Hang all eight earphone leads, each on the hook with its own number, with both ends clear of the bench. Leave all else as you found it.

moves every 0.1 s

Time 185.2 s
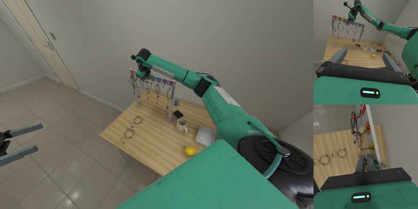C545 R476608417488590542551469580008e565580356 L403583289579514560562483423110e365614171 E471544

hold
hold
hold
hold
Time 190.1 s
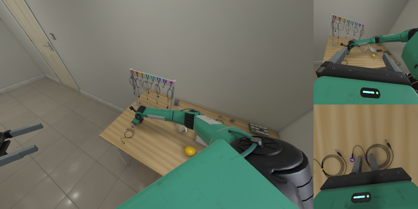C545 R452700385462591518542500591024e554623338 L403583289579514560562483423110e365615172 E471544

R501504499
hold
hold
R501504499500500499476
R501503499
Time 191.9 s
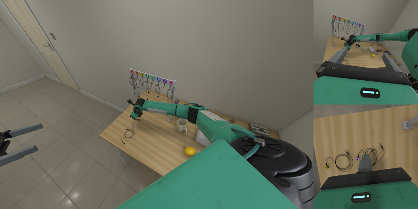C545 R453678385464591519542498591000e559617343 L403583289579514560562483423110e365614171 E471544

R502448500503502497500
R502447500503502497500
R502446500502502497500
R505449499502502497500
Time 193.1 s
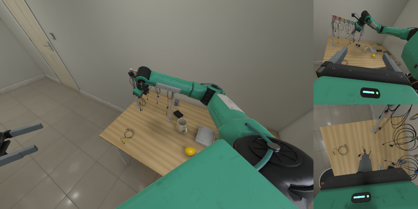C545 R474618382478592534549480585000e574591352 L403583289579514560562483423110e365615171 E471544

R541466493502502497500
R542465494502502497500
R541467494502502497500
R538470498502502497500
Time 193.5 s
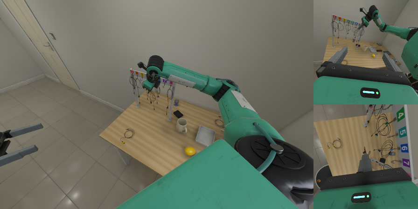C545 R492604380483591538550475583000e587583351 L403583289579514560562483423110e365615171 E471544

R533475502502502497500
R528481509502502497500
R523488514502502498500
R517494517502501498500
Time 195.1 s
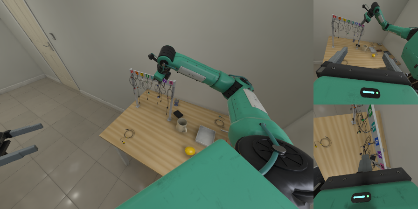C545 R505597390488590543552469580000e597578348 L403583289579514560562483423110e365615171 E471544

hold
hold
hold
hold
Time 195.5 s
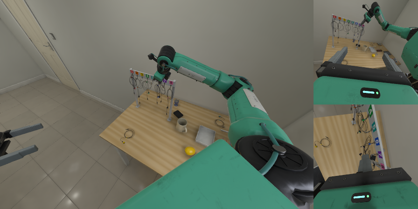C545 R505597390488590543552469580000e597578348 L403583289579514560562483423110e365615171 E471544

hold
hold
hold
hold
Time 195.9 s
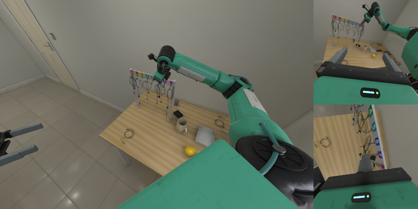C545 R505597390488590543552469580000e597578348 L403583289579514560562483423110e365615171 E471544

hold
hold
hold
hold
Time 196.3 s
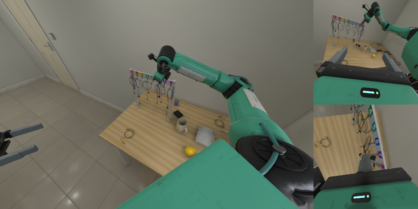C545 R505597390488590543552469580000e597578348 L403583289579514560562483423110e365615171 E471544

hold
R501498504
R500497509499499500500
R501496513
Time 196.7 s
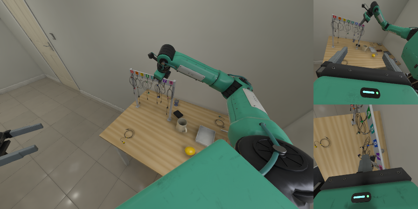C545 R505596393488590542551469580000e596578348 L403583289579514560562483423110e365615171 E471544

R503497515
R506498515
R507501514
R506506509
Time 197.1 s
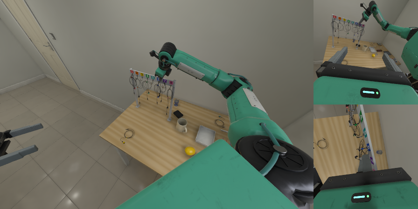C545 R507596400488590542551470580000e596577348 L403583289579514560562483423110e365615171 E471544

R503512504
R501516501
R500518500
R500516499
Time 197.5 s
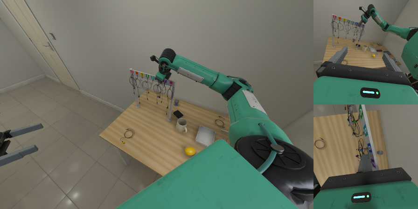C545 R507604400488590542551469580000e597580347 L403583289579514560562483423110e365615171 E471544

R500513498
R501509498
R501505499500500500510
R501502499500500500509
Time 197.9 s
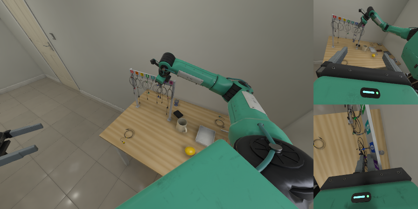C545 R507607400488590542551469580010e598581347 L403583289579514560562483423110e365615171 E471544

hold
hold
hold
hold
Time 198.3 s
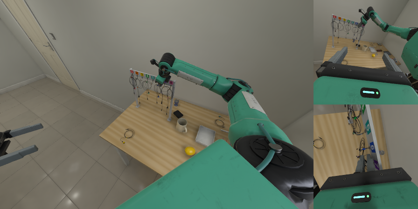C545 R507608400488590542551469580008e598581347 L403583289579514560562483423110e365615171 E471544

hold
hold
hold
hold
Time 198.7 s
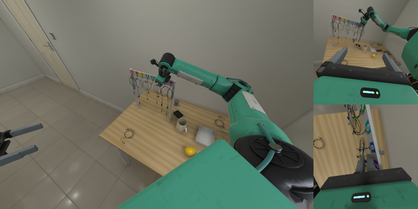C545 R507608400488590542551469580008e598581347 L403583289579514560562483423110e365615171 E471544

hold
hold
hold
hold
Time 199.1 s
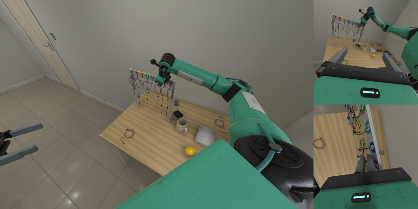C545 R507608400488590542551469580008e598581347 L403583289579514560562483423110e365615171 E471544

hold
hold
hold
hold
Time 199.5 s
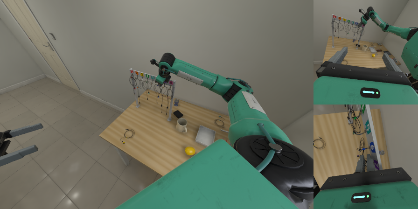C545 R507608400488590542551469580008e598581347 L403583289579514560562483423110e365615171 E471544

hold
hold
hold
hold
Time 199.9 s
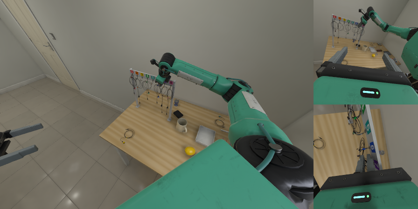C545 R507608400488590542551469580008e598581347 L403583289579514560562483423110e365615171 E471544

hold
hold
hold
hold
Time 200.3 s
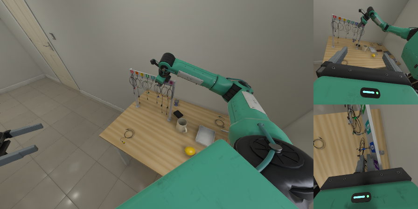C545 R507608400488590542551469580008e598581347 L403583289579514560562483423110e365615171 E471544

hold
hold
hold
hold
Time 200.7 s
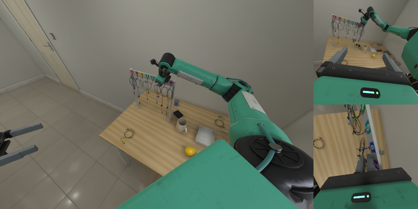C545 R507608400488590542551469580008e598581347 L403583289579514560562483423110e365615171 E471544

hold
hold
hold
hold
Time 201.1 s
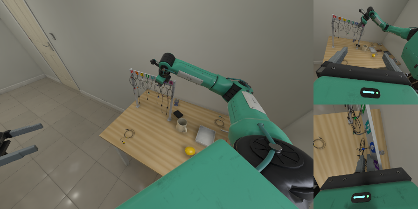C545 R507608400488590542551469580008e598581347 L403583289579514560562483423110e365615171 E471544

hold
hold
hold
hold
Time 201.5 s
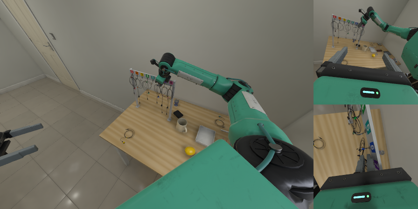C545 R507608400488590542551469580008e598581347 L403583289579514560562483423110e365615171 E471544

hold
hold
hold
hold
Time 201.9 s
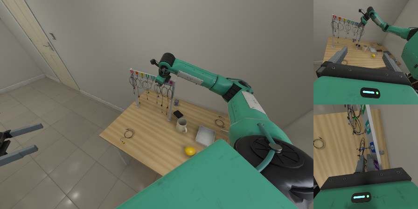C545 R507608400488590542551469580008e598581347 L403583289579514560562483423110e365615171 E471544

hold
hold
hold
hold
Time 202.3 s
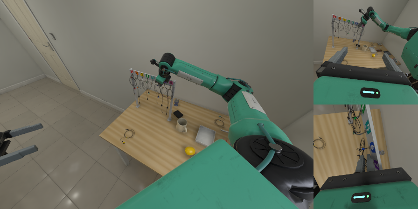C545 R507608400488590542551469580008e598581347 L403583289579514560562483423110e365615171 E471544

hold
hold
hold
hold
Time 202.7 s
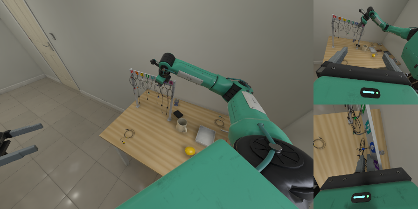C545 R507608400488590542551469580008e598581347 L403583289579514560562483423110e365615171 E471544

hold
hold
hold
hold
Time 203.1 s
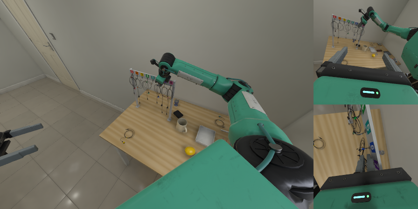C545 R507608400488590542551469580008e598581347 L403583289579514560562483423110e365615171 E471544

hold
hold
R497498494
R493496487500500500516
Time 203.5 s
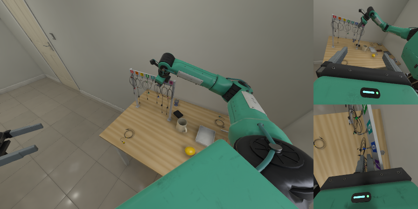C545 R507607399488590542551469580008e598581347 L403583289579514560562483423110e364615171 E471544

R487493478
R481492470
R476497467500499500500
R474506469499498500500
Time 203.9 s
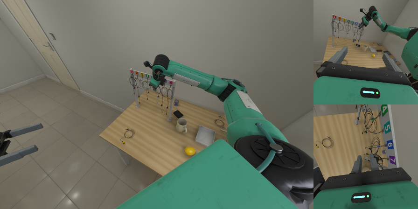C545 R499605388488590542551469581024e593582349 L403583289579514560562483423110e365615171 E471544

R471519472497497501500
R470530476497497502500
R469536478496496502500
R468538478496495503500e480519501
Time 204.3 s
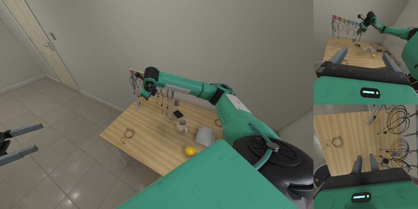C545 R484619376484592536547475585024e584589350 L403583289579514560562483423110e365615171 E471544

R469539479496495503500e480519500
R469540479496495503500
R468539479497495503500
R468539478497495503500
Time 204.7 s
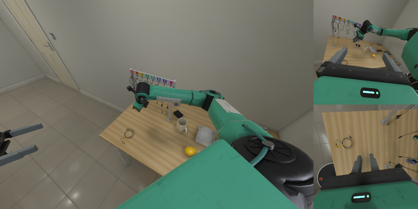C545 R470637367478593529541482589024e575598350 L403583289579514560562483423110e365614171 E471544

R469538479497496503500
R469539479497496503500
R468539479497495503500
R469539479497495503500
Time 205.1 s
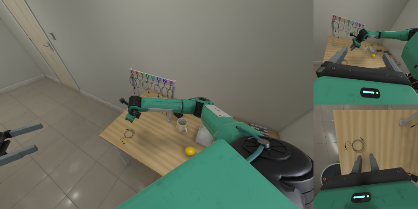C545 R458652359473593524537487592024e565608347 L403583289579514560562483423110e365614171 E471544

R470539480497495504500
R472539481497495504500
R477537484497496503500
R483537488497496503500
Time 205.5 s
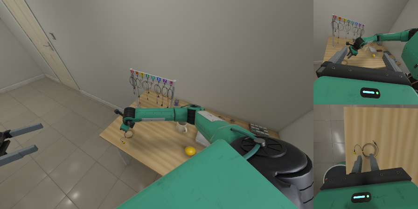C545 R445669350468593517531493595024e556617342 L403583289579514560562483423110e365614171 E471544

R489538492498496503500
R494537495498497503500
R498535497498497503500
R500532499498497503500
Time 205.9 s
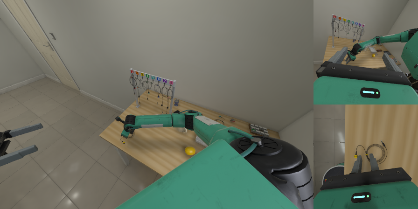C545 R442688348463592511526498597024e554624338 L403583289579514560562483423110e365614171 E471544

R501524500499498502500
R502515499499499501500
R501506499500499501500
R501500500
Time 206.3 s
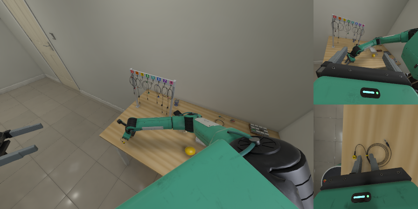C545 R441694348461592510524500597024e554627335 L403583289579514560562483423110e365614171 E471544

hold
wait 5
R502499500
hold
R501499500
